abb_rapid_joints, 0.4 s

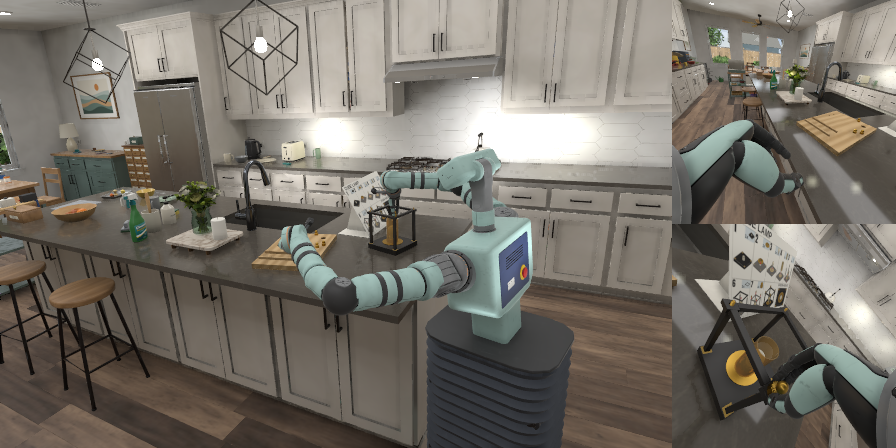R joints 102 62 -81 77 116 -129 149, 596 -340 203, 0 2 -100, 32 -95 -2, 12, tips 12 27 104, 20 52 105, 6 52 105. L joints 54 88 -31 100 116 -51 70, 561 300 250, 18 -74 -64, -97 -23 0, 13, tips 13 -21 104, 13 -58 106, 6 -37 62. Torso joints 253. Base. Camera -469 1226 786, 64 -70 -31, -75 -66 -6
T_ROB_R: MoveAbsJ [101.8,62.4,-80.7,77.2,116.3,-129.3,149.1], vmax, fine, tool0;
T_ROB_R: g_MoveTo 12.4;
T_ROB_R: Set_thumb [12.0,26.6,103.8];
T_ROB_R: Set_index [20.0,51.6,105.2];
T_ROB_R: Set_middle [5.6,51.6,104.7];
T_ROB_L: MoveAbsJ [54.2,88.0,-30.7,100.1,115.8,-51.5,69.7], vmax, fine, tool0;
T_ROB_L: g_MoveTo 13.4;
T_ROB_L: Set_thumb [12.7,-21.4,104.4];
T_ROB_L: Set_index [13.2,-57.9,105.9];
T_ROB_L: Set_middle [5.6,-36.9,62.3];
Set_torso [253.5];
Set_base [0.0,0.0,0.0];

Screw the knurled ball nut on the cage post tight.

T_ROB_R: MoveAbsJ [106.9,57.7,-90.0,70.0,125.5,-134.2,162.5], vmax, fine, tool0;
T_ROB_R: g_MoveTo 16.4;
T_ROB_R: Set_thumb [11.8,24.1,104.1];
T_ROB_R: Set_index [19.5,54.3,105.5];
T_ROB_R: Set_middle [5.7,54.1,104.9];
T_ROB_L: MoveAbsJ [53.9,87.9,-30.7,100.2,115.7,-51.2,69.5], vmax, fine, tool0;
T_ROB_L: g_MoveTo 13.1;
T_ROB_L: Set_thumb [13.1,-20.7,104.4];
T_ROB_L: Set_index [13.5,-57.0,105.9];
T_ROB_L: Set_middle [5.6,-37.0,62.3];
Set_torso [255.1];
